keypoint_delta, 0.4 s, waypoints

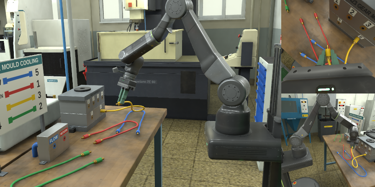R -112 392 1467, -34 92 -21, -51 0 86, 17. Base. Camera 527, -1 23 97, 100 3 0

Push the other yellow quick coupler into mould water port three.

R479492513465497549498497526 B500500500
